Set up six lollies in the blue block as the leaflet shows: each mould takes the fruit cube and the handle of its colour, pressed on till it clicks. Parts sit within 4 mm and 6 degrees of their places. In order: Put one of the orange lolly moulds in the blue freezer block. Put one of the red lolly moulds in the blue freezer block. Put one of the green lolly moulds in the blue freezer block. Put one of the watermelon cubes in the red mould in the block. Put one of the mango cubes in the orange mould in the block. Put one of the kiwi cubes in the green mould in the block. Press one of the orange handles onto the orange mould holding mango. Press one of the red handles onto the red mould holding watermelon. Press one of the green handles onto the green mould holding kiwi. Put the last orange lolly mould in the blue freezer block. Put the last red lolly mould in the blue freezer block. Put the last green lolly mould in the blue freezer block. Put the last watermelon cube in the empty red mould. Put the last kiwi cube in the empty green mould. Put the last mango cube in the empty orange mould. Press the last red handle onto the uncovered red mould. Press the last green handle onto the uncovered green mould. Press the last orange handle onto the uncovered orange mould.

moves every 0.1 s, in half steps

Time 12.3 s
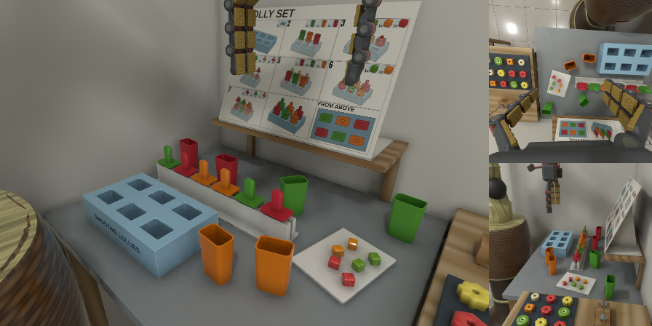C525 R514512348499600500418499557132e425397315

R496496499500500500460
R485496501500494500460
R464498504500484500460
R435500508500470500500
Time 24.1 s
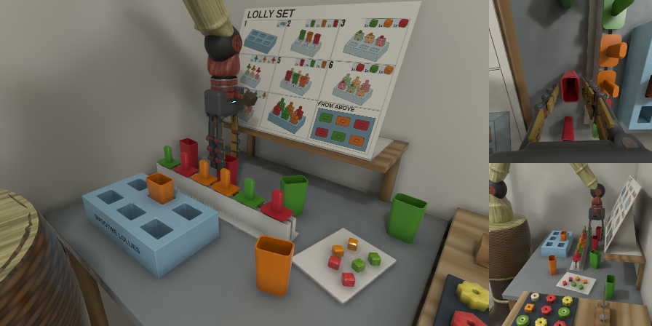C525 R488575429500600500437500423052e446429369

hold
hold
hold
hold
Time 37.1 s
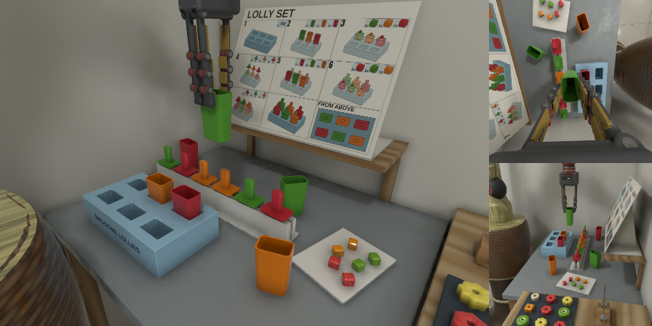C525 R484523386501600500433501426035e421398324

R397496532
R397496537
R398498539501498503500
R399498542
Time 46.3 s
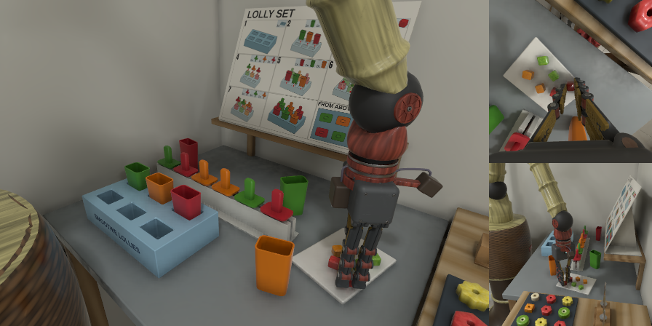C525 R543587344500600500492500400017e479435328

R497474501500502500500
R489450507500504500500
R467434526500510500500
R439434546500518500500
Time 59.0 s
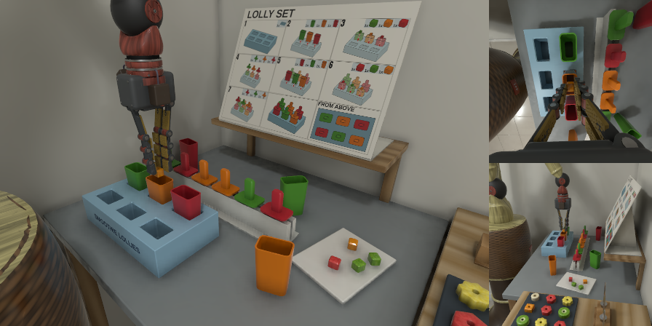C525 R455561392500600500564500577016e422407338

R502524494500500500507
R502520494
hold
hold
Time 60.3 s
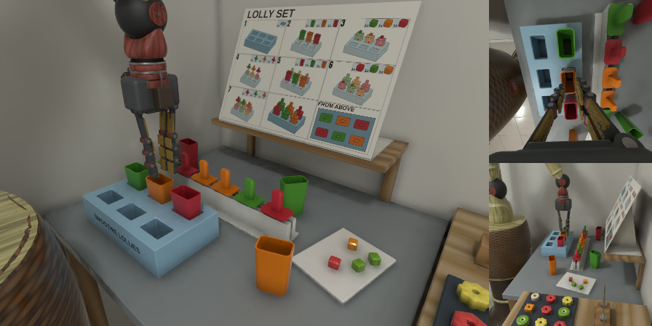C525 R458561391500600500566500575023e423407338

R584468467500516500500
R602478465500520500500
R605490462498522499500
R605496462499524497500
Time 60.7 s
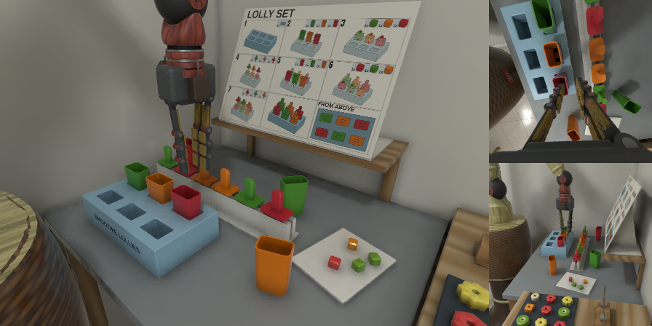C525 R477557384499600500576501565026e430407335

R605496462499524497500
R605498462499524497500
R604498461499524497500
R604498461499524497500
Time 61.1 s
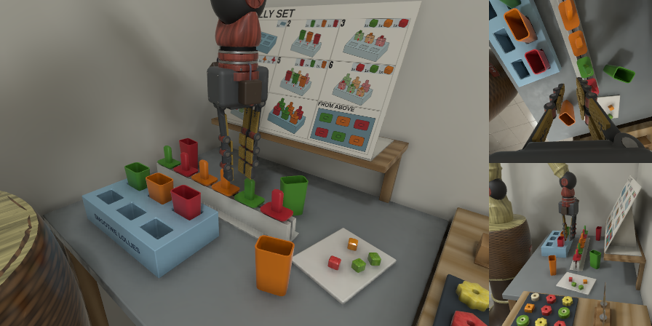C525 R499557376499600500586501551026e441410334

R605498462499524497500
R605498464499526497500
R605498464499526497500
R605498464499524497500
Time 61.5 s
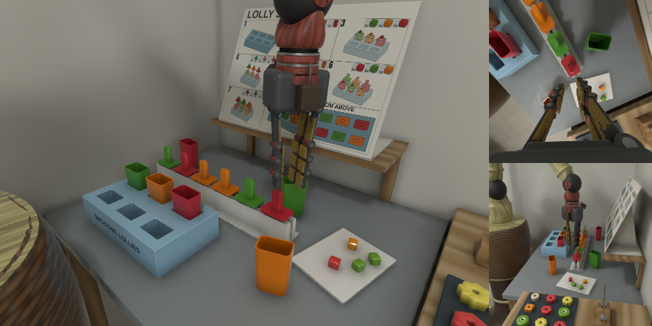C525 R522557369499600500594501534026e454415333

R603500463499524497500
R600506464499524497500
R600516466499524497500
R593536468501524498500
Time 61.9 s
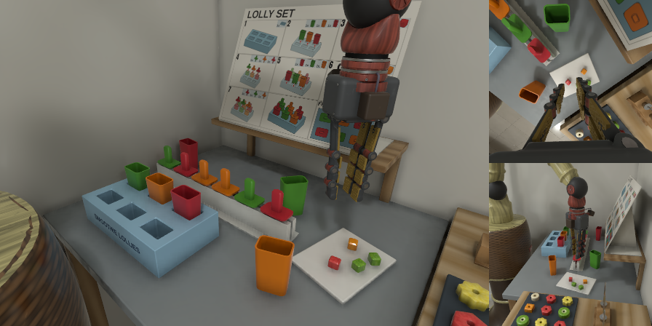C525 R544559361499600500599501517026e468422332

R583554471501522498500
R561572478499520497500
R539580487499516497500
R517568495499512497500
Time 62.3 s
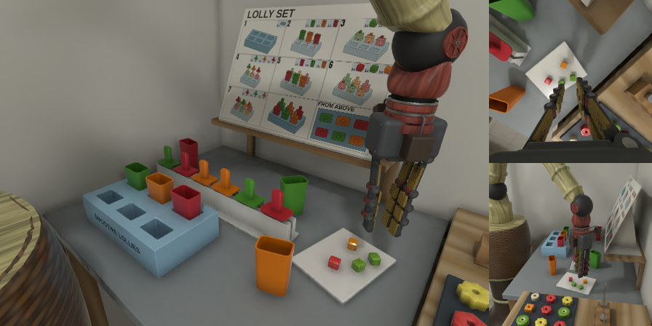C525 R558573356499600500600501502026e481435332

R504544499499508496500
R497518501501504496500
R494504500
hold
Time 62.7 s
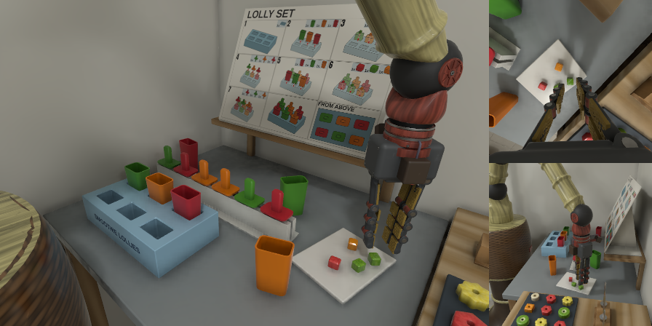C525 R559579356500600500600500498026e484438333

hold
hold
hold
R496496501
R495496502
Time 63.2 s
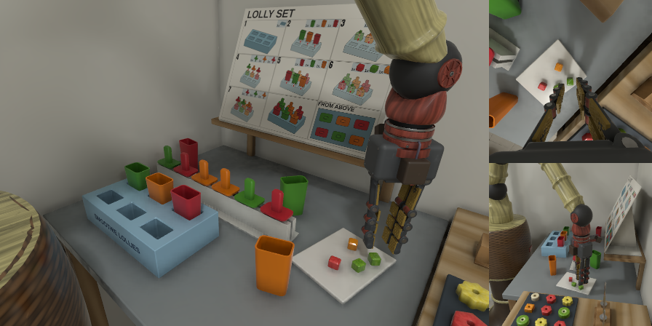C525 R559580356500600500600500498026e484438333

hold
hold
hold
R498506499
R498518499
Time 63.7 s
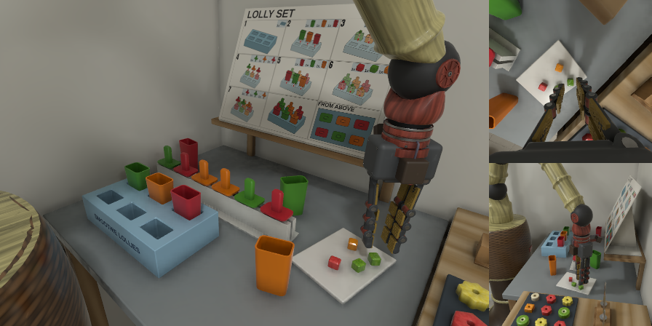C525 R559580356500600500600500498026e484439333

R496528499
R498530499
R498522499
R498512499
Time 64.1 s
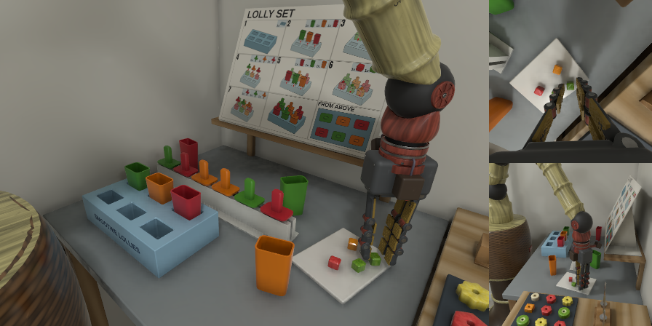C525 R559587356500600500600500498026e486443334

hold
R496498499
R496496501498500499490
hold
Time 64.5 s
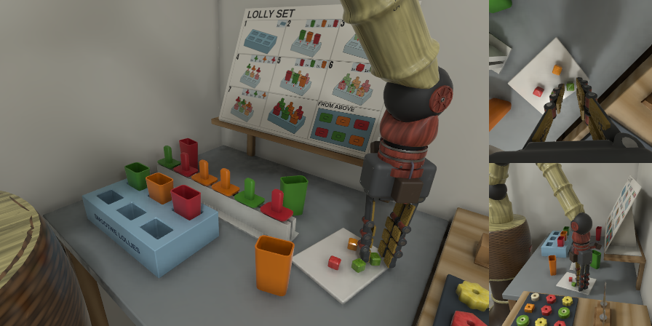C525 R559587356500600500600500498026e487443334

hold
hold
hold
hold
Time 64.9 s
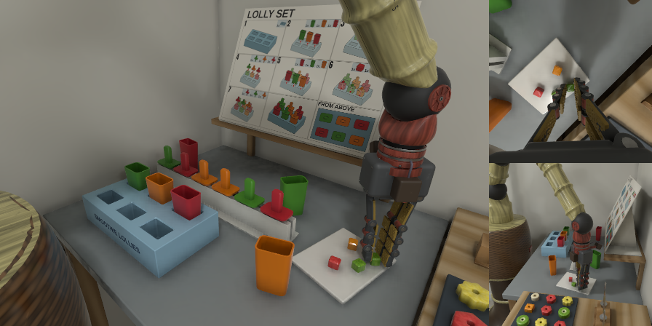C525 R559587356500600500600500498017e487443334

hold
hold
R498476499500498500500
R496450499500496500500
R491420501501492498500
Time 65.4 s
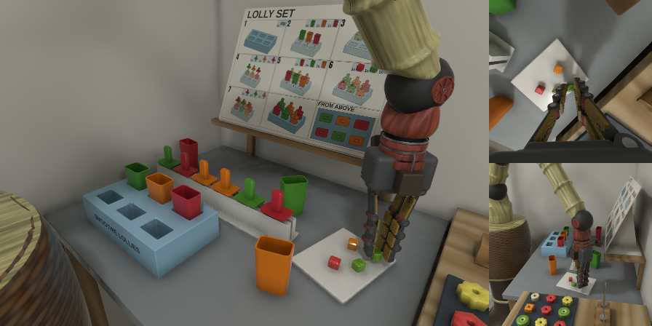C525 R559583356500600500600500500017e485440334

R480404503500488500500
R468396512500486500500
R453404519499484502500
R435422525499482502500
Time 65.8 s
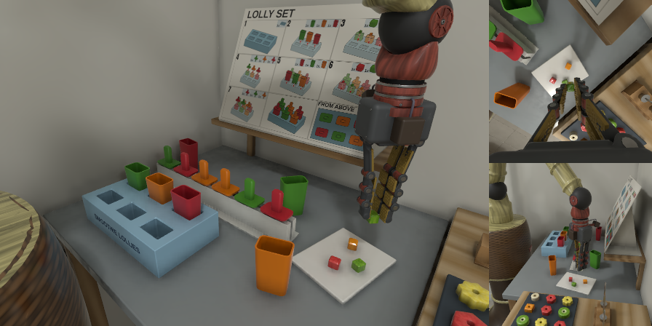C525 R553563359501600500600499510017e474427332

R420440532499482502500
R408462537499482502500
R401476538501482503500
R399490538501482503500
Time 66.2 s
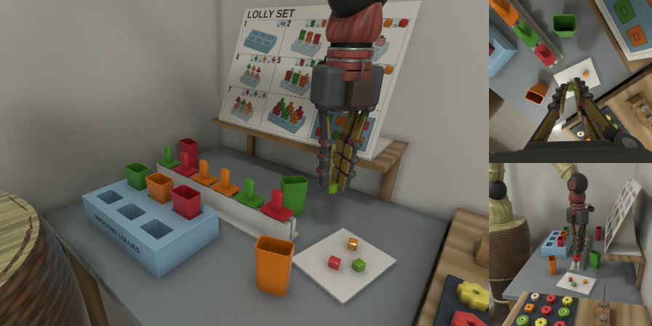C525 R535554366501600500597499523017e460417333

R399496538499480502500
R398498539499480502500
R400496540502480501500
R398498539502480501500
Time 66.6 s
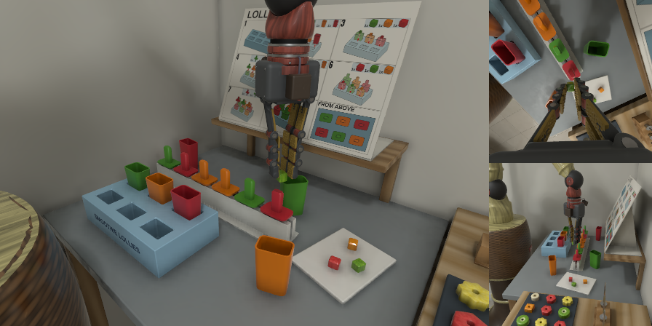C525 R514554374501600500593499537017e448412335

R398498539501480503500
R398496539499482502500
R400498540499482502500
R401498538501480503500
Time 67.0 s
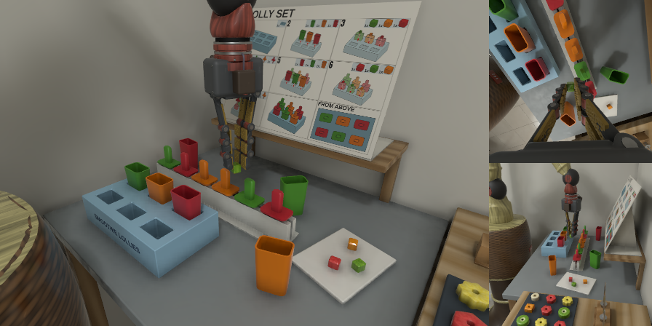C525 R493554383501600499587500549017e436408336

R401498538501480503500
R401496538501480503500
R401498538501482503500
R400498540502482501500
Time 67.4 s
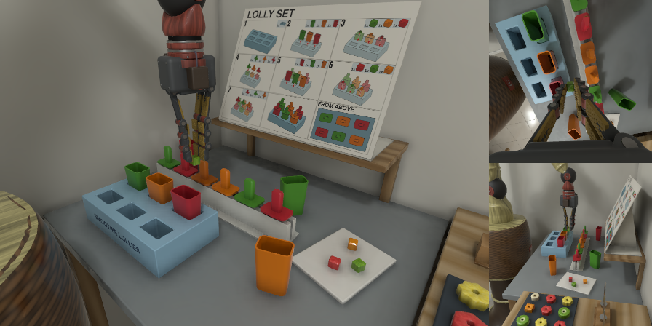C525 R472554392501600499579500561017e427406337

R401500538501482503500
R401502538501484503500
R403506537501484503500
R408514537501486503500
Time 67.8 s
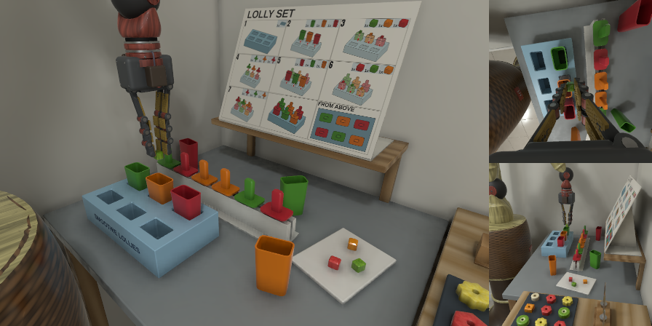C525 R451555400501600499570500571017e419406339

R418524532503488503500
R445528522503490503500
R473526509501494503500
R493516502
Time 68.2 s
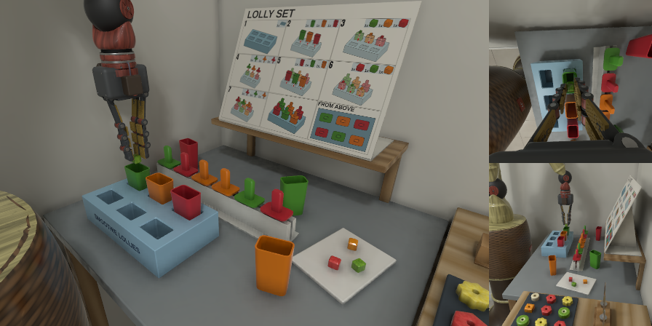C525 R439560405501600500565500576017e416408344

hold
hold
hold
hold
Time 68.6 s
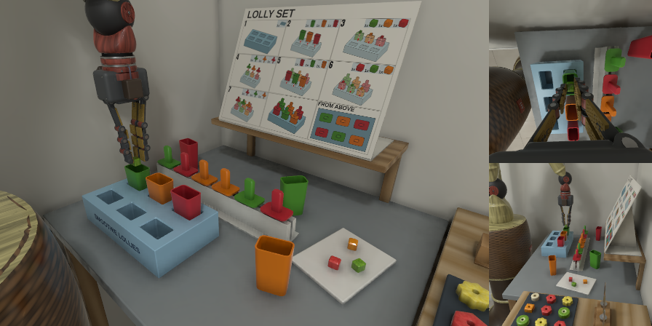C525 R438561405500600500565500576017e417408345

hold
R503498497
hold
hold
hold
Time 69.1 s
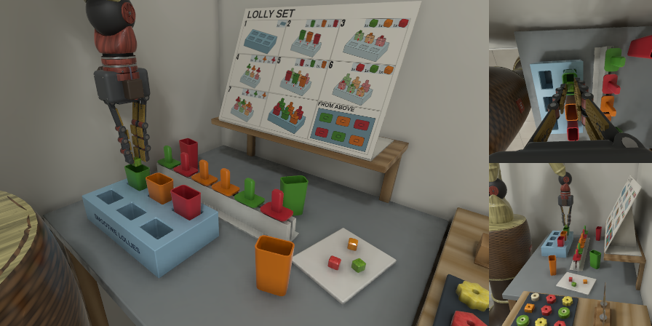C525 R439561405500600500565500576017e417408345

R501510496
R501522496500498500507
R499518496
hold
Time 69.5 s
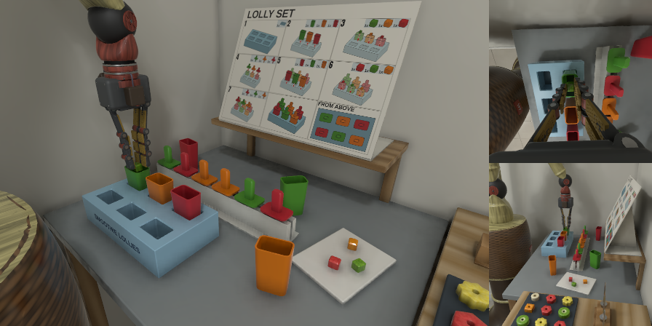C525 R439565405500600500564500576017e418410347

hold
hold
R501498498
hold
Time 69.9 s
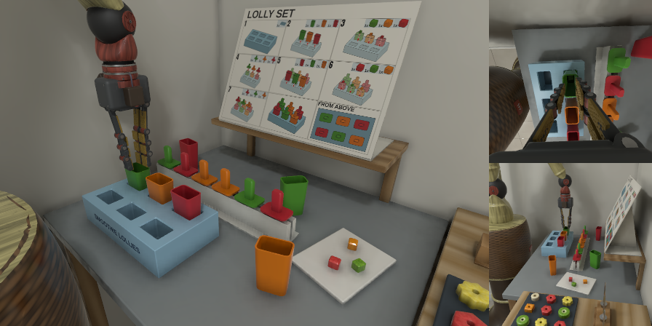C525 R439565405500600500564500576024e418410347

hold
hold
hold
hold
R509476499
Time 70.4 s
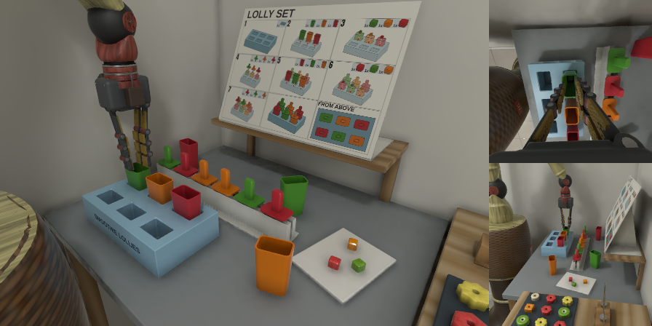C525 R439565405500600500564500576024e418410347

R523456502
R557450508500502500500
R588458515
R608474520
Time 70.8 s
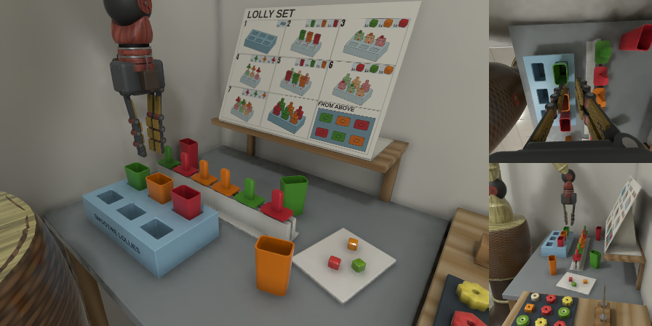C525 R449556407500600500565500576024e421408344

R611486522
R604504519
R594516517501502498500
R562526510
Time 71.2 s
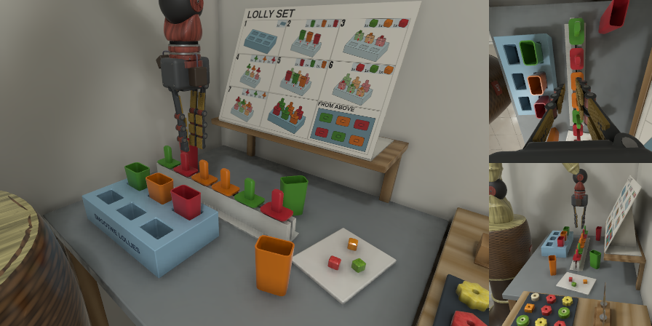C525 R472557412499600500566501576024e431412350

R531528503
R509518499
hold
hold
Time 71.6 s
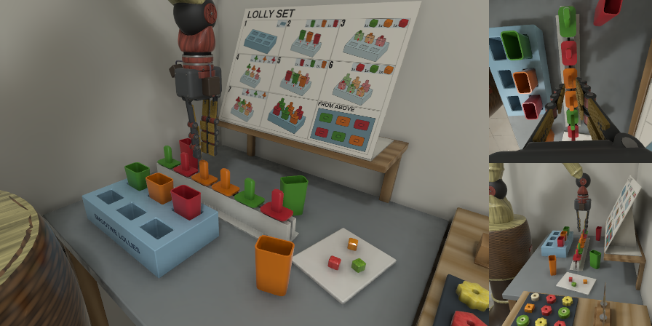C525 R476561412500600500566500575024e435414353

R499498497
hold
hold
hold
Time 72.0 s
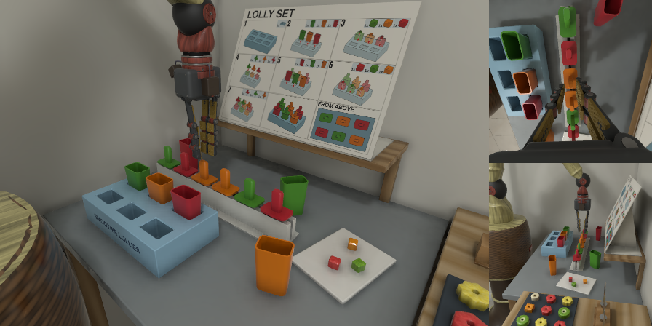C525 R476561413500600500566500575024e435415353

hold
R501510496
R501526496
R501542496
R501550498
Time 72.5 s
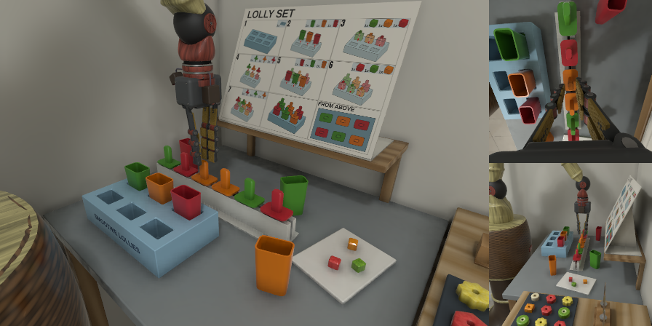C525 R476567412500600500566500575024e436417356

R501546498
R501536498
R501520498
R499512496
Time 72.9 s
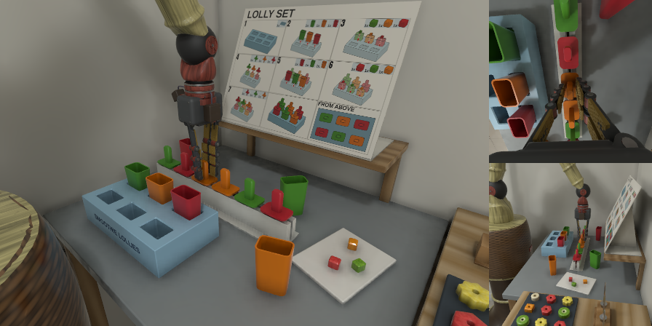C525 R476575412500600500566500575024e439422360

hold
hold
R499498497500500500490
R499498497500500500483
hold
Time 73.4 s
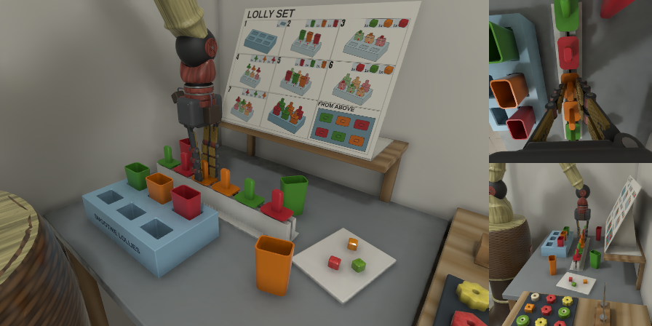C525 R476576412500600500566500575024e439422360

hold
hold
hold
hold
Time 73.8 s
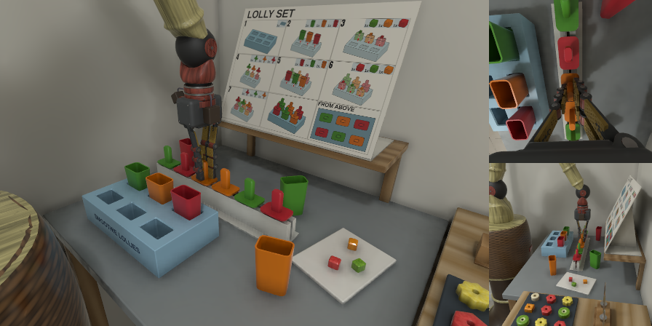C525 R476576412500600500566500575012e439422360

hold
hold
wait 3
R501496496
hold
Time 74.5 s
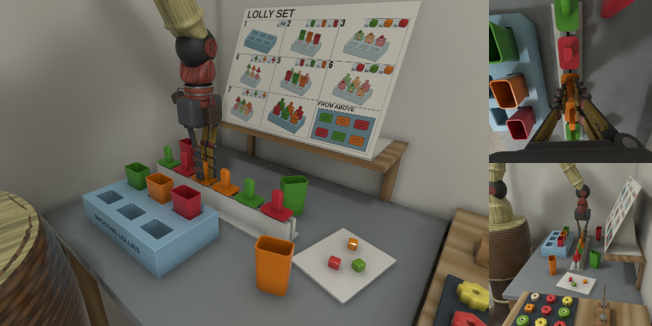C525 R476576412500600500566500575012e439422360

hold
R501496498
hold
R501494498
R499478497
R499456497
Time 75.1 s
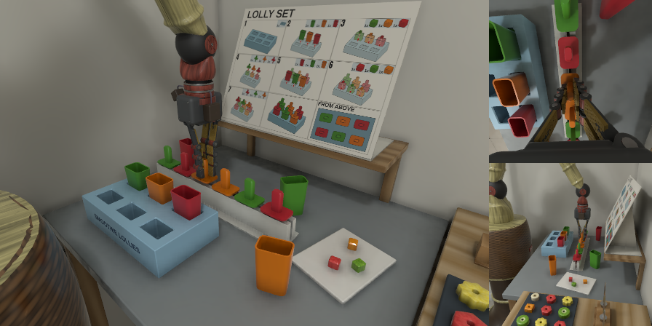C525 R476573412500600500566500575012e439421359

R499430496
R497412490
R481408476
R461416456
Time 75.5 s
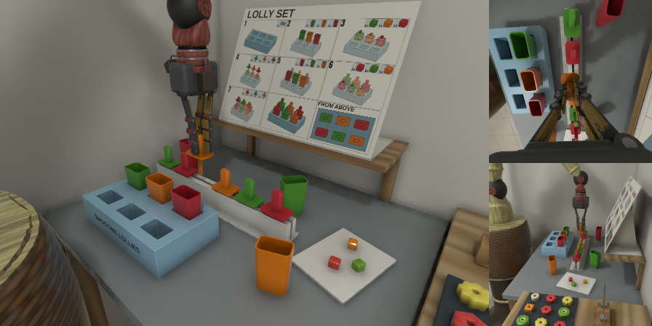C525 R473556409501600500566499575012e432412350

R444428439499498502500
R436442430
R432464428499498502500
R437482432
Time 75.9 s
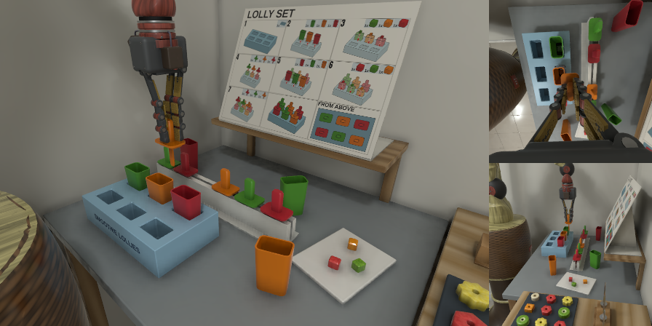C525 R459546395501600501565499576012e420403333

R458504453
R479518475
R495518492
hold
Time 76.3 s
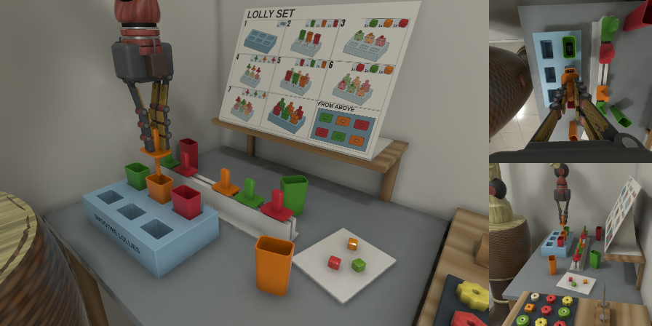C525 R455549391500600500565500576012e417402330

hold
hold
hold
hold
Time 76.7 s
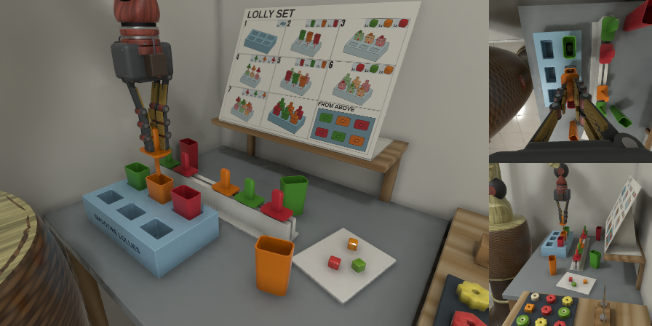C525 R455548391500600500565500576012e417402329

R500510500500498500500
R497522501
R497536501
R498544499
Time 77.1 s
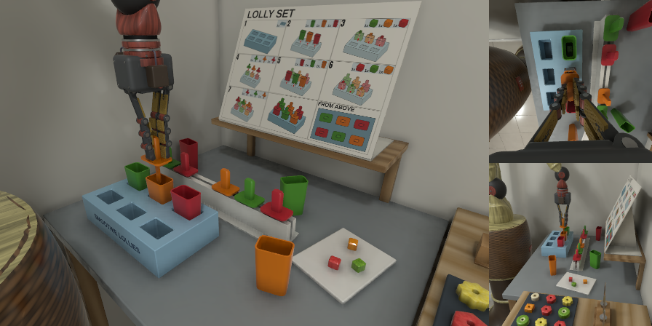C525 R455555391500600500564500577012e419404333

R501546496
R501540496
R499530496
R499520497
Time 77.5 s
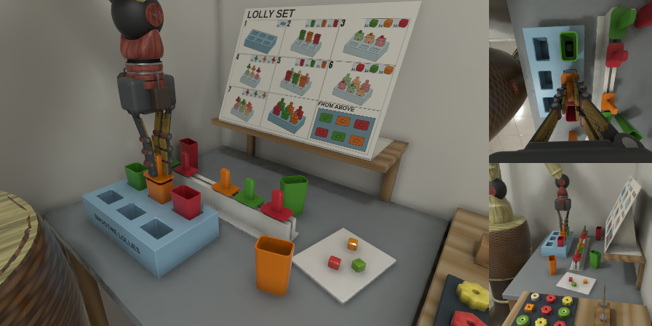C525 R455563391500600500564500577012e423408339

R499512497
R501508496
R501508496
R499510496
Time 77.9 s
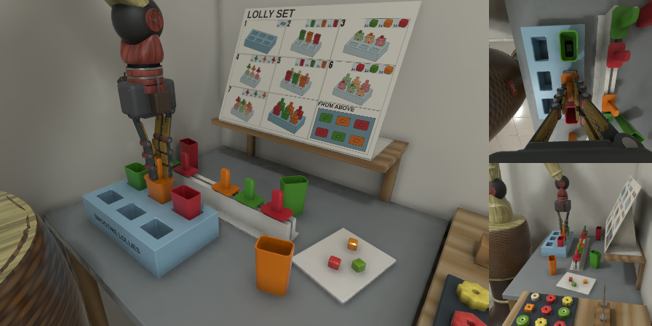C525 R455564391500600500564500577012e424408340

R499510497
hold
hold
R499502496502500501512
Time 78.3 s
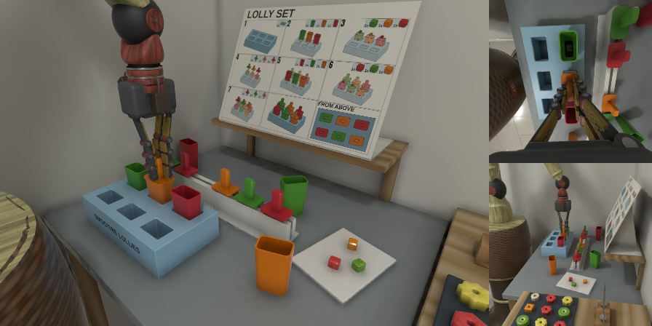C525 R455564391500600500564500577012e424409341

R499496496
hold
R499492496
R499476496
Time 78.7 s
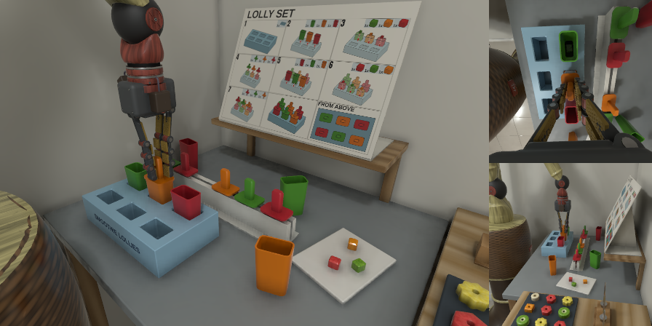C525 R455564391500600500564500577021e423408340

R501456498
R501430503
R504418512
R513438547498502499500
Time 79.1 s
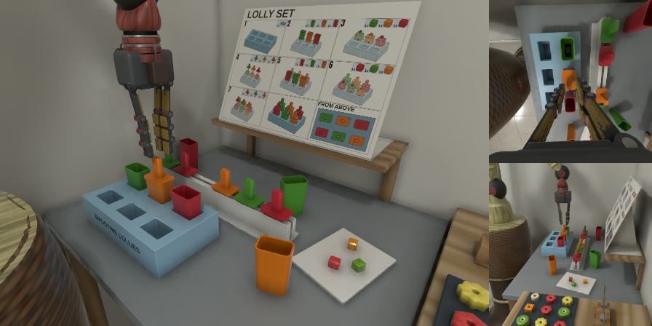C525 R455550394500600501564499577024e419403332

R520474584
R524508604
R524526603
R521538589
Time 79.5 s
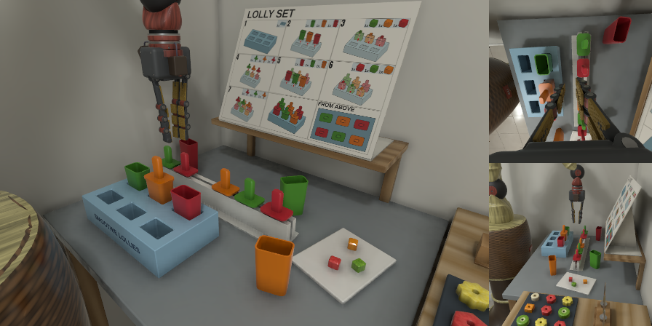C525 R460552415500600499565501576024e424408346

R517544575
R511542546504502499500
R505534521
R501516503
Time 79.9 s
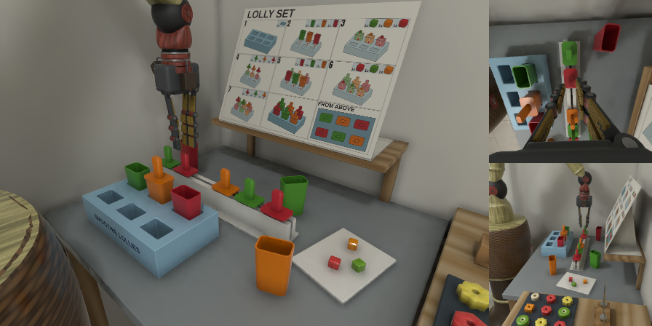C525 R462561424500600499565501576024e429415358

R501504496
hold
R501498496500500500500
hold
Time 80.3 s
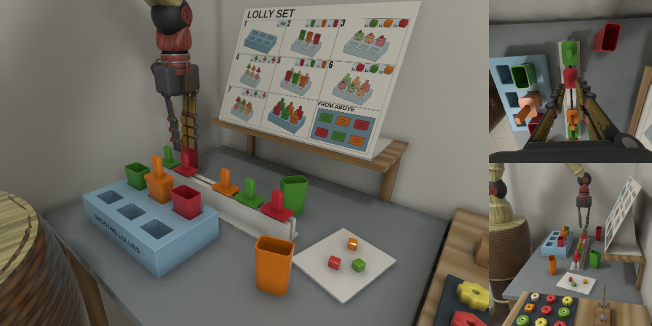C525 R462561424500600500565500576024e429416359

R501500498
R499510497
R501522496
R501540496
